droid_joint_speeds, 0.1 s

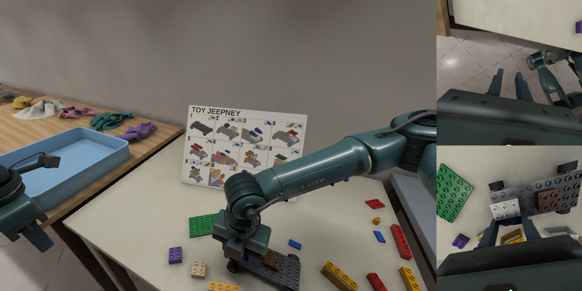R joints 98 28 -110 124 -93 74 126, 324 -73 47, 0 -2 -100, -50 -86 2, 47. L joints 113 80 -106 127 97 -93 14, 340 326 148, 0 0 -100, -53 -85 0, 26. Torso joints 289. Base. Camera 118 -7 489, 84 -7 -53, -8 -100 0

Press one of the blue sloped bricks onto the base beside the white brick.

[0.00, -0.01, 0.00, 0.00, 0.00, 0.00, 0.01, 0.66, 0.00, 0.01, 0.00, 0.00, 0.00, 0.00, -0.01, 0.76, 0.001, 0.000, 0.000, 0.00]
